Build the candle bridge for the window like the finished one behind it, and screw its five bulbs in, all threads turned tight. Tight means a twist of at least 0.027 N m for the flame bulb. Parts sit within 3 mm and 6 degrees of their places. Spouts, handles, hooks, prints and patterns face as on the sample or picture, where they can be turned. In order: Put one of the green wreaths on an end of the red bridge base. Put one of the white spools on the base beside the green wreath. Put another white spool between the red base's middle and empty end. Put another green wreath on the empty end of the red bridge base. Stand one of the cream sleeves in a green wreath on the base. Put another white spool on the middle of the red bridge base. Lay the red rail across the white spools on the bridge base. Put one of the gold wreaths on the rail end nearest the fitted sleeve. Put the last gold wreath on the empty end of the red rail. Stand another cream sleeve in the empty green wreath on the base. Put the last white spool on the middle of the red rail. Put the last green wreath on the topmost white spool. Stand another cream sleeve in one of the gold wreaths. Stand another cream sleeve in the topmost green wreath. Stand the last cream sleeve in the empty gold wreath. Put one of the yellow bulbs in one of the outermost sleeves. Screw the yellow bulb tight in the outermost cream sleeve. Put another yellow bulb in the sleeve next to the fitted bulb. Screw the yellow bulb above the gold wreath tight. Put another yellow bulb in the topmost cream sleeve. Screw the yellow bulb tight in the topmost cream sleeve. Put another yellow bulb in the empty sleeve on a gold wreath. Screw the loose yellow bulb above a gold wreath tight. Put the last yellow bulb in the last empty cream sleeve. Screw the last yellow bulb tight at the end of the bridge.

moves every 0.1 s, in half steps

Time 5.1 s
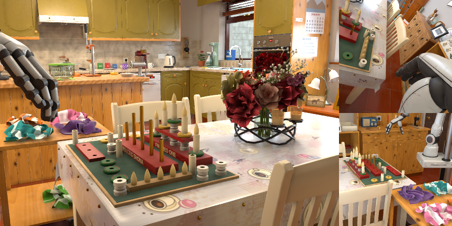C510 R421524407501600499600499509136t521485675i530648677m506649678r482650673l460647646e310439462

hold
Ri499500500m500497500
Ri497500500m500473498r500485502l500497502
Ri494500500m501438479r501441491l502469509
Ri493500499m502423446r502416458l509424494
Rm503445439r503430424l510414454
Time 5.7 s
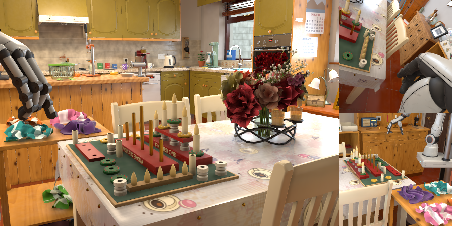C510 R421524407501600499600500509110t521484675i524647677m507585654r483588661l464609655e310439462

Rm502477457r501468434l506445436
Rr501495466l501486452
R500500500m500499491r501500492l500501478
Ri500501500m500500494r501500497l501502491
R502494504t500506501i500496500m500500495
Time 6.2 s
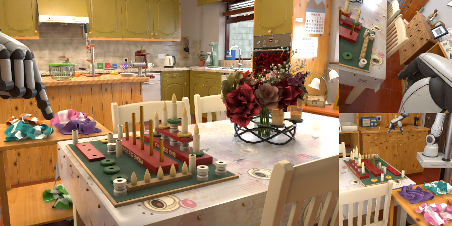C510 R421524407501600499600499509097t521484675i522643678m509562607r486557595l469555587e310439462

R505486510503502500500t500511501i500490500
R511470518503506500500t500513501i500488500
R519454530506508500500t500513500i500489499
R528446545508512499500t500512500i500488500
R534442555510514501500t499512500i499488500
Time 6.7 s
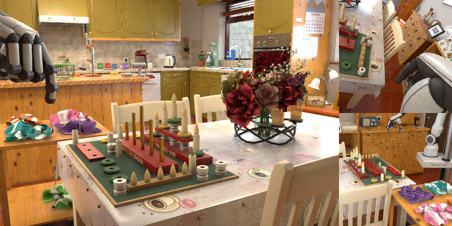C510 R426514414501600504600499503070t522503677i522626678m509562605r486557594l470556585e307440462

R539448565513516500500t500513500i500487500
R541458569514520499500t500512500i500488500
R539472568515520497500t500511500i500495500
R536484562515520497500t500499500
R528494545514518499500t500507499i500491499m500500498r500501498l500500498
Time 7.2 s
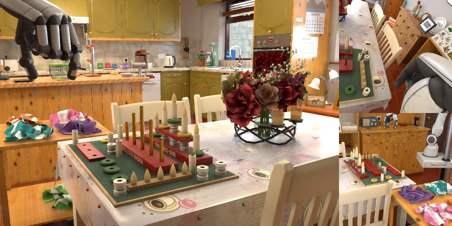C510 R436505432503599516599500485047t521519677i522612678m509562605r486557594l470556585e305440458

R515498526510512498500t500501500i500498500m500500501r500501500l501500500
R507500511t500505500m500500501r500500501
R502500504503502500500m500500501
hold
hold
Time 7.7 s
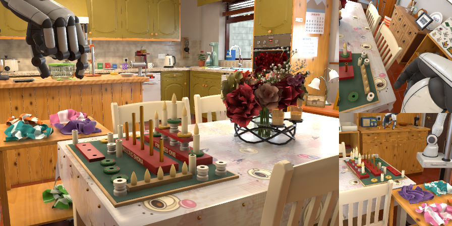C510 R439504436504598520598500479042t521522676i522610678m509562606r486557594l470556585e305440457

hold
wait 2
R500506500e499508502
R500520500e499520502
R498532499e499534502
R498542499e499542502
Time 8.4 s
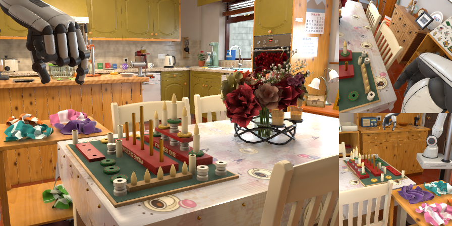C510 R439508436504598520598500479042t521523676i522610678m509562606r486557594l470556585e305444457

R500550500e500542500
R500550500e500540500
R500542500e500540500
R500538500e499542502
R500540500e499542502
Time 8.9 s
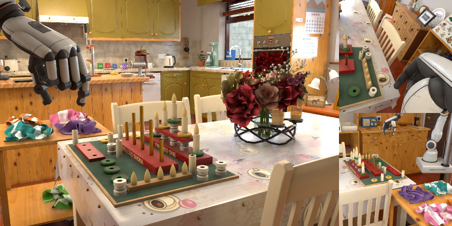C510 R439521436504598520598500479042t521523676i522610678m509562606r486557594l470556585e305455457

R498540499e499542502
R498540499e499542502
R500540500e500542500
R500542500e500542500
R500542500e500542500
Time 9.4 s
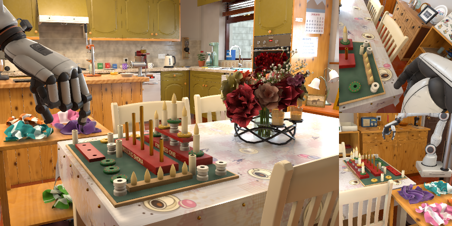C510 R439533436504598520598500479042t521523676i522610678m509562606r486557594l470556585e305467457

R500538500e500542500
R500538500e500542500
R498534499e499542502
R498524499e499536502
R500510500e500520500
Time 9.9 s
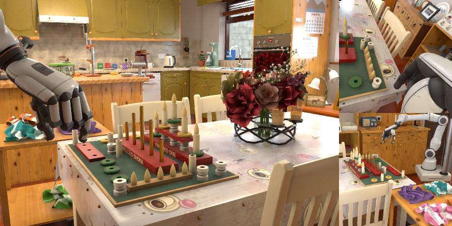C510 R439543436504598520598500479042t521523676i522610678m509562606r486557594l470556585e305478457

R500502500
hold
hold
hold
R506500508
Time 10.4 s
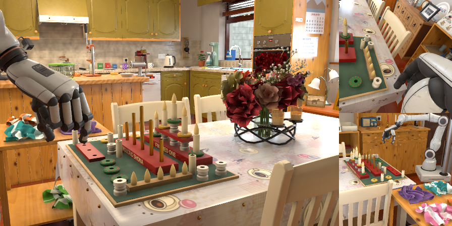C510 R439543436504598520598500479042t521523676i522610678m509562606r486557594l470556585e305479457

R516504519
R531518537
R546534555
R553546564
R558554571500500497500
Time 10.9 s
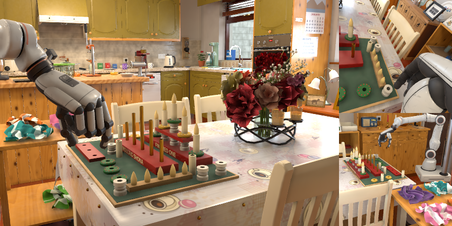C510 R449550448503598520598501479042t521523676i522610678m509562605r486557594l470556585e312477452

R558562568
R556566566
R549568560
R538564548
R522550529
